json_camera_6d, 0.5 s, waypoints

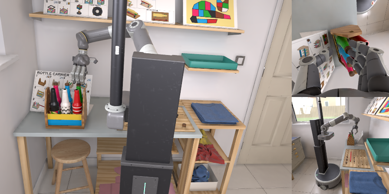R -433 -111 1557, -13 97 20, -12 18 -98, 45, tips 0 -35 176, 30 33 178, 0 34 175, -30 33 178. Base. Camera 814, 9 -92 -38
{"arm": {"position": [-0.433, -0.111, 1.557], "rotation": [0.984, 0.148, -0.097, -0.124, 0.183, -0.975], "gripper": 0.045, "thumb": [0.000, -0.035, 0.176], "index": [0.030, 0.033, 0.178], "middle": [0.000, 0.034, 0.175], "ring": [-0.030, 0.033, 0.178]}, "base": [0.000, 0.000, 0.000]}

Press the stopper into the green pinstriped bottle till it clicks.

{"arm": {"position": [-0.424, -0.139, 1.546], "rotation": [0.982, 0.154, -0.114, -0.145, 0.212, -0.966], "gripper": 0.044, "thumb": [0.000, -0.035, 0.176], "index": [0.030, 0.033, 0.178], "middle": [0.000, 0.032, 0.181], "ring": [-0.030, 0.033, 0.178]}, "base": [0.000, 0.000, 0.000]}
